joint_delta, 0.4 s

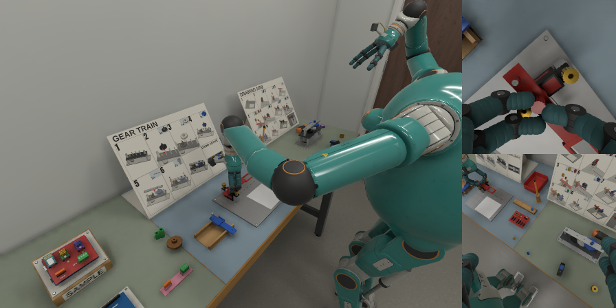R joints 66 91 13 136 -56 90 -48, 287 -199 405, 45 44 -78, 61 -79 -9, 126, tips 0 -75 146, 12 74 147, -12 74 147. L joints 50 74 -34 97 -99 93 -13, 462 397 60, -1 0 -100, 74 -68 0, 0, tips 0 11 130, 12 -12 131, -12 -1 126. Torso joints 465. Base. Camera 31 897 589, 57 -64 -51, -76 -65 -2

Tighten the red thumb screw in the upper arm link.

L488475533489477528940512t500506500i500495500m500490502
